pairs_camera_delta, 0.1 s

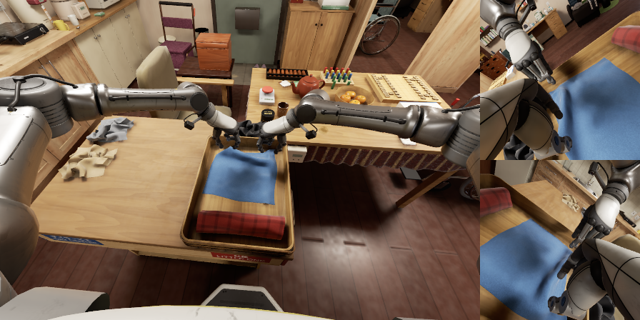R 110 -35 730, 0 63 78, -99 -11 9, 20, tips 14 26 134, 16 76 135, 6 47 80, -11 43 71. L -47 -53 745, 0 63 78, -100 -3 2, 20, tips 14 -26 134, 17 -76 135, 6 -47 80, -11 -43 71. Base. Camera 637, 0 -63 -78

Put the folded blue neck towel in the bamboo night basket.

R: position x=-5 y=+21 z=-22 rotation rx=-0.2 ry=+0.0 rz=+0.2 grip=-1 thumb thumb_x=+0 thumb_y=+0 thumb_z=+0 index index_x=-1 index_y=+0 index_z=+0 middle middle_x=+0 middle_y=+0 middle_z=+0 ring ring_x=+0 ring_y=+0 ring_z=+0 | L: position x=-7 y=+19 z=-21 rotation rx=-0.6 ry=+0.6 rz=+0.8 grip=-1 thumb thumb_x=+0 thumb_y=+0 thumb_z=+0 index index_x=+0 index_y=+0 index_z=-1 middle middle_x=+0 middle_y=+0 middle_z=+0 ring ring_x=+0 ring_y=+0 ring_z=+0 | base forward=+0 left=+0 turn_left=+0.0
